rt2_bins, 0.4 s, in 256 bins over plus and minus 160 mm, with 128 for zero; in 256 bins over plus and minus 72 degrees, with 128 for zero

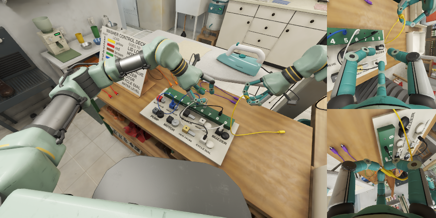R 542 -310 979, 4 51 -86, -34 82 46, 11, tips 0 -13 132, 14 7 132, -11 5 132. L 500 -115 1029, 0 -71 -71, 1 -71 71, 33, tips 0 25 147, 21 -12 147, -21 -12 147. Base. Camera 102 7 1408, 62 7 -78, 12 -99 0

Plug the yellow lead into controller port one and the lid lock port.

0 106 150 115 144 146 113 255 128 128 128 128 128 128 128 128 128 128 87 128 128 128 128 194 128 128 128 128 128 128 128 128 128 128 128 128
